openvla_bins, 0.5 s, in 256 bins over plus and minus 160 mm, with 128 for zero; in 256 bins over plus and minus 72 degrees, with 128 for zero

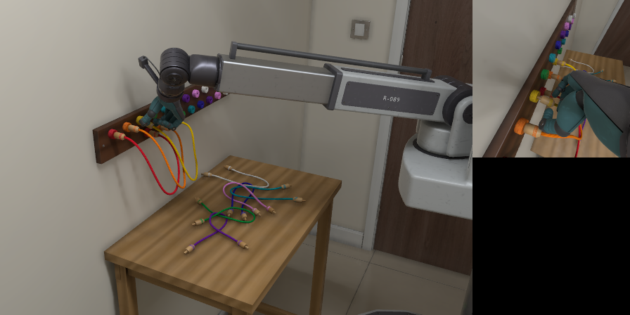R -229 -81 1311, -62 72 32, 42 -4 91, 12, tips 18 26 104, 17 69 105, 7 36 86, -8 32 78, -18 32 70. Base. Camera 784, 1 -91 -42

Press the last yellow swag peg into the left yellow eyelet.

128 134 128 128 128 128 12 128 132 128 129 124 127 128 128 128 128 128 128 128 128 128 128 128 128
